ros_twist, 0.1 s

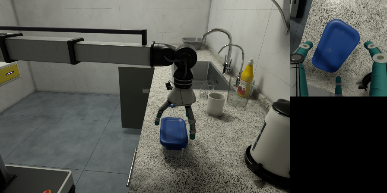R 963 -96 925, 0 0 -100, 100 0 0, 142, tips 0 -80 146, 69 39 146, -68 39 146. Camera 900 -681 1305, -10 90 -43, 99 11 0

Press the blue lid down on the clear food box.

twist: {linear: {x: 0.000, y: 0.000, z: 0.000}, angular: {x: 0.00, y: 0.00, z: 0.00}}
gripper: {position: 0.142}
thumb: {thumb_x: 0.000, thumb_y: 0.000, thumb_z: 0.000}
index: {index_x: 0.000, index_y: 0.000, index_z: 0.000}
middle: {middle_x: 0.000, middle_y: 0.000, middle_z: 0.000}
